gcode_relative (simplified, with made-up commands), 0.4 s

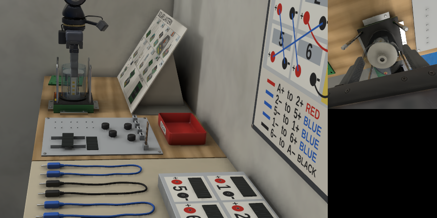R 441 25 920, 1 1 -100, 1 -100 -1, 84. Base. Camera 425 -1413 1283, 19 93 -31, 98 -18 7

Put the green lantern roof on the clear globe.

G91 G1 X-0.1 Y4.3 Z27.4 A0.0 B0.1 C1.0 S44.4
